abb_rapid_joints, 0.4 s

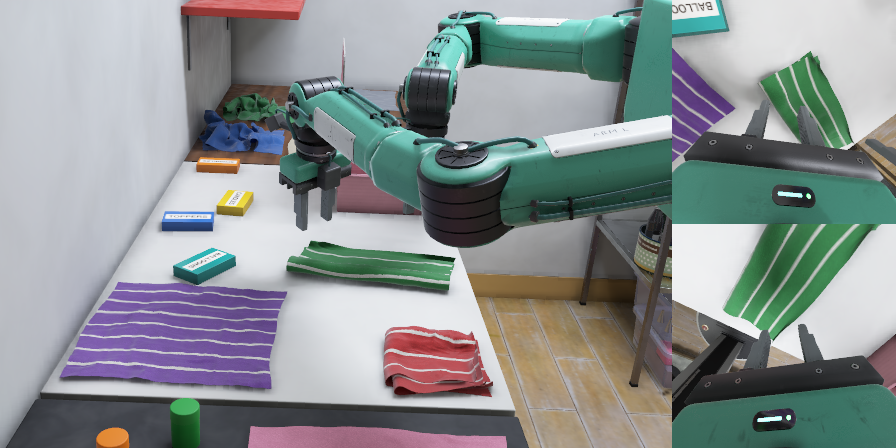R joints 83 47 -94 123 82 -83 37, 464 -166 101, 0 4 -100, 64 -77 -2, 40. L joints 77 4 -80 70 79 -83 14, 644 -108 103, 0 -21 -98, -77 -62 13, 40. Torso joints 617. Base. Camera 611 1064 570, 0 -93 -38, -100 -1 4
T_ROB_R: MoveAbsJ [83.5,46.8,-93.5,123.3,81.6,-83.5,37.1], vmax, fine, tool0;
T_ROB_R: g_MoveTo 39.8;
T_ROB_L: MoveAbsJ [76.7,4.4,-79.6,70.5,79.1,-83.0,13.8], vmax, fine, tool0;
T_ROB_L: g_MoveTo 40.1;
Set_torso [617.2];
Set_base [0.0,0.0,0.0];

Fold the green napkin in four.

T_ROB_R: MoveAbsJ [85.0,44.7,-94.1,115.5,84.3,-82.6,16.7], vmax, fine, tool0;
T_ROB_L: MoveAbsJ [74.9,8.2,-77.5,72.8,81.3,-79.8,-4.9], vmax, fine, tool0;
